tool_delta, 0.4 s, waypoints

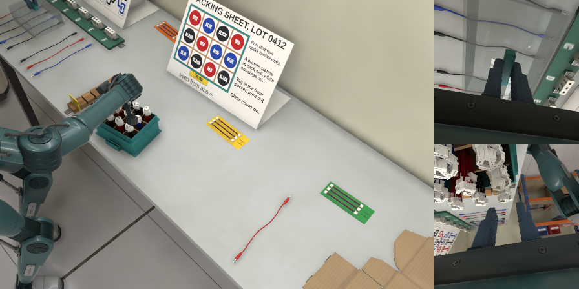R -352 991 941, -57 72 41, -56 3 -83, 29. L -696 1012 1475, 0 100 0, 70 0 71, 13. Base. Camera 1132, 0 78 62, 100 0 0

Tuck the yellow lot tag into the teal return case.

R469497530513527454537 L347504443500500492487
